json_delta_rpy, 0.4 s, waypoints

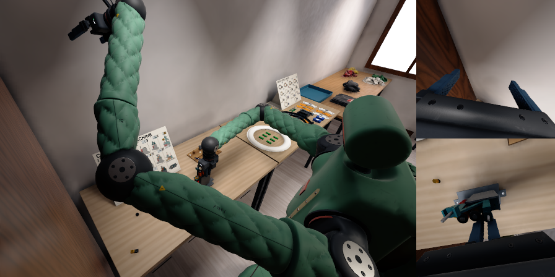R 608 -138 119, 1 0 -100, -33 -95 0, 10. L 1009 75 788, 87 18 -47, 7 -97 -24, 110. Base. Camera 297 570 950, 33 -73 -60, -89 -46 6

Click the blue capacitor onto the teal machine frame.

{"right": {"position": {"x": 0.4, "y": 0.1, "z": -0.5}, "rotation": {"roll": 0.0, "pitch": -0.1, "yaw": 0.0}, "grip": 0.18}, "left": {"position": {"x": -0.6, "y": 0.1, "z": 0.6}, "rotation": {"roll": -0.1, "pitch": 0.0, "yaw": 0.0}}}
